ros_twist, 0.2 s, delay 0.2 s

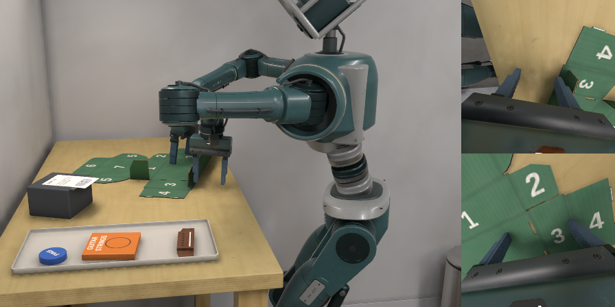R 499 -88 16, 15 0 -99, -4 -100 0, 110. L 322 136 26, 5 2 -100, 98 18 5, 65. Base. Camera -158 1500 512, 28 -92 -27, -96 -29 0

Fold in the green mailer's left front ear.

right_twist: {linear: {x: 0.000, y: 0.000, z: 0.000}, angular: {x: 0.00, y: 0.00, z: 0.00}}
right_gripper: {position: 0.110}
left_twist: {linear: {x: 0.090, y: -0.079, z: -0.002}, angular: {x: 0.00, y: 0.00, z: 0.00}}
left_gripper: {position: 0.065}
cmd_vel: {linear: {x: -0.001, y: 0.001}, angular: {z: 0.00}}
